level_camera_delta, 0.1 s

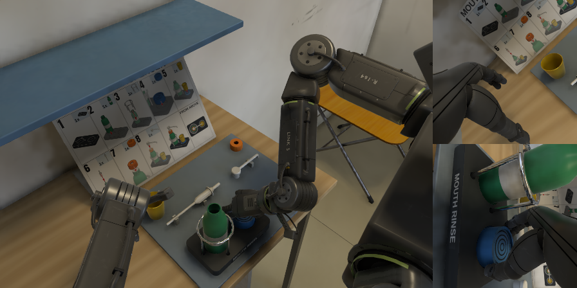R 50 747 506, 0 90 44, -100 0 -1, 54, tips 14 7 105, 19 77 107, 5 72 105, -9 36 47, -18 35 43. L -205 617 403, 0 100 0, 62 0 -78, 78, tips 13 6 105, 20 -85 106, 5 -84 105, -9 -33 55, -18 -33 50. Base. Camera 800, -2 70 71, 100 3 0

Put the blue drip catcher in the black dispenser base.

R500502500500500500485t497512499i500501500m501487498r500500500l500500500 L500500500500500500500t500500500i500500500m500500500r500500500l500500500 B500500500
